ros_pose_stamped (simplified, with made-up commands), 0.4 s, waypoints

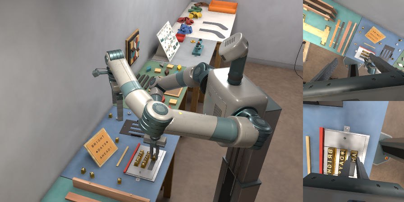R 336 -243 38, 0 0 -100, -84 55 0, 20. L 569 -103 544, 0 0 -100, 0 -100 0, 128. Base. Camera 729 989 1359, -23 -79 -57, -96 26 3
right_pose: {position: {x: 0.3363, y: -0.2430, z: 0.0384}, orientation: {x: -0.476, y: 0.879, z: 0.001, w: 0.000}}
right_gripper: {position: 0.0200}
left_pose: {position: {x: 0.5693, y: -0.1031, z: 0.5438}, orientation: {x: -1.000, y: 0.000, z: 0.001, w: 0.001}}
left_gripper: {position: 0.1280}
base: {forward: 0.0000, left: 0.0000, turn_left: 0.000}

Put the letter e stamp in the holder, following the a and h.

right_pose: {position: {x: 0.3363, y: -0.2432, z: 0.0436}, orientation: {x: -0.476, y: 0.879, z: 0.002, w: -0.001}}
right_gripper: {position: 0.0323}
left_pose: {position: {x: 0.5690, y: -0.1030, z: 0.5440}, orientation: {x: -1.000, y: 0.000, z: 0.001, w: 0.001}}
